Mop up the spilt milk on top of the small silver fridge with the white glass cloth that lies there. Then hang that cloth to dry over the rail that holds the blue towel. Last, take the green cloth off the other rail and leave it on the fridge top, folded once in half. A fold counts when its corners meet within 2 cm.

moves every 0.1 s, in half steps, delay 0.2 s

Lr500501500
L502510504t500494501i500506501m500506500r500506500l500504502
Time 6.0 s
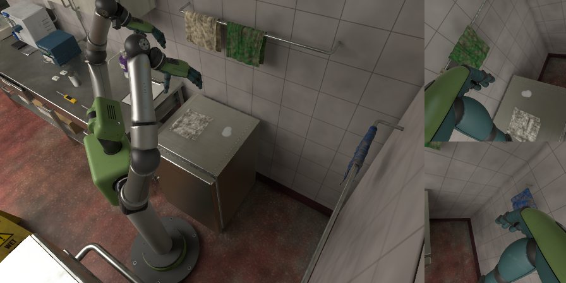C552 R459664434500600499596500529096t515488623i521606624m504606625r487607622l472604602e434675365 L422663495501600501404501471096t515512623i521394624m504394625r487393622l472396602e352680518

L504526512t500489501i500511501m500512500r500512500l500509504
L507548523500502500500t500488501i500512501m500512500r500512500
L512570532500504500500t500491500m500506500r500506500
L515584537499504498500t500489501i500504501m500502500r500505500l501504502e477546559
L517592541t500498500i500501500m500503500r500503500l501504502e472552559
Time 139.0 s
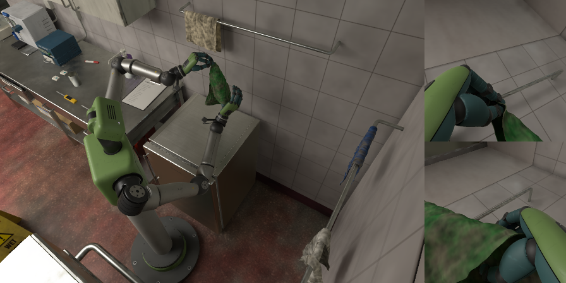C552 R502746521511450586569442457050t515514624i521579625m504579625r488580621l472581609e460803413 L482704522593527523474596494000t514457624i522449626m504450625r487453621l473451609e358724555

hold
hold
hold
hold
hold
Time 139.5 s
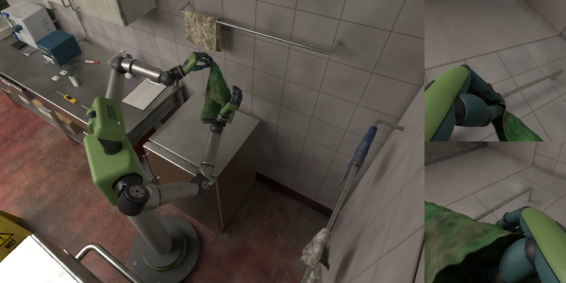C552 R502746521511450586569442457050t515514624i521579625m504579625r488580621l472581609e460803413 L482704522593527523474596494000t514457624i522449626m504450625r487453621l473451609e358724555

hold
hold
hold
hold
hold
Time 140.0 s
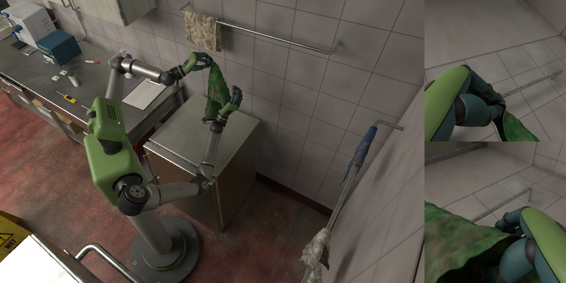C552 R502746521511450586569442457050t515514624i521579625m504579625r488580621l472581609e460803413 L482704522593527523474596494000t514457624i522449626m504450625r487453621l473451609e358724555

hold
hold
hold
hold
hold
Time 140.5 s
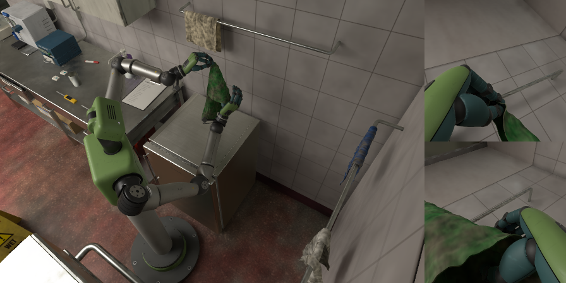C552 R502746521511450586569442457050t515514624i521579625m504579625r488580621l472581609e460803413 L482704522593527523474596494000t514457624i522449626m504450625r487453621l473451609e358724555

hold
hold
hold
hold
hold
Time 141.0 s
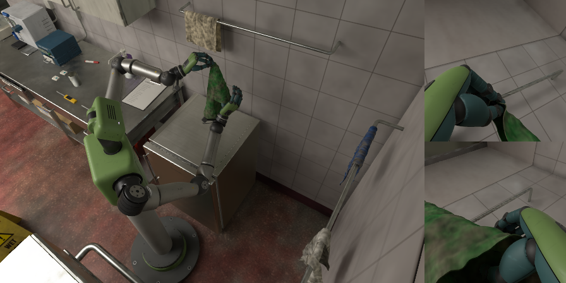C552 R502746521511450586569442457050t515514624i521579625m504579625r488580621l472581609e460803413 L482704522593527523474596494000t514457624i522449626m504450625r487453621l473451609e358724555

hold
hold
hold
hold
hold
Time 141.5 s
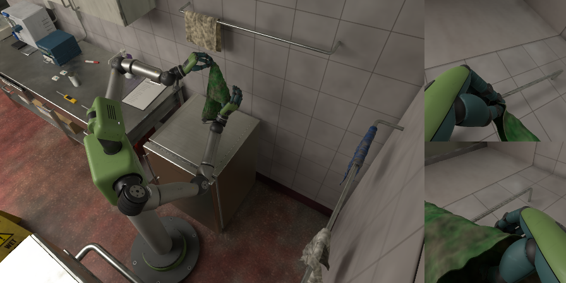C552 R502746521511450586569442457050t515514624i521579625m504579625r488580621l472581609e460803413 L482704522593527523474596494000t514457624i522449626m504450625r487453621l473451609e358724555

hold
hold
hold
hold
hold
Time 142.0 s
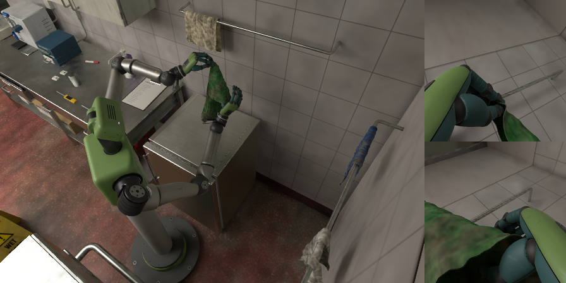C552 R502746521511450586569442457050t515514624i521579625m504579625r488580621l472581609e460803413 L482704522593527523474596494000t514457624i522449626m504450625r487453621l473451609e358724555

hold
hold
hold
hold
hold
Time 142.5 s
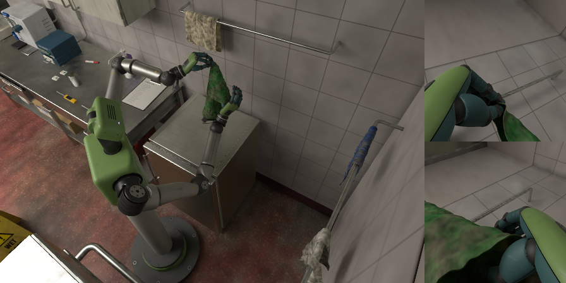C552 R502746521511450586569442457050t515514624i521579625m504579625r488580621l472581609e460803413 L482704522593527523474596494000t514457624i522449626m504450625r487453621l473451609e358724555

hold
hold
hold
hold
hold
